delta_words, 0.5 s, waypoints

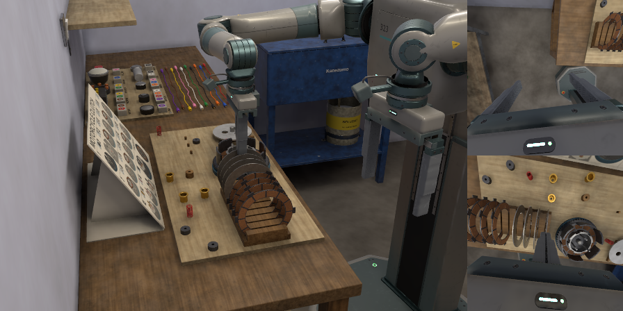R 10 604 1190, 0 100 0, -25 0 97, 2. L 276 472 765, 0 100 0, -41 0 91, 128. Base. Camera 1552, -1 46 89, 100 2 0

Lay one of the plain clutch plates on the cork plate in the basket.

R left 9 up 74 away 15 tipnear 7 ccw 3 tipright 4 close 2 L right 0 tipaway 0 B500500500
